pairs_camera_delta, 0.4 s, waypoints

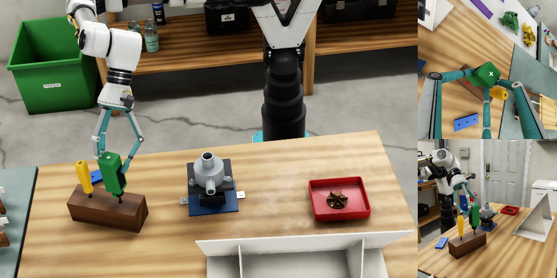R -248 67 1424, -17 98 12, -99 -16 -2, 32, tips 0 -41 198, -8 8 197, -14 6 195. Camera 1198, -8 -72 -68

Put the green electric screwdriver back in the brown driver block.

position x=+1 y=+3 z=+3 rotation rx=-0.1 ry=+0.0 rz=-0.1 grip=-3 thumb thumb_x=+0 thumb_y=+22 thumb_z=-4 index index_x=-19 index_y=-17 index_z=-12 middle middle_x=+20 middle_y=-10 middle_z=-7
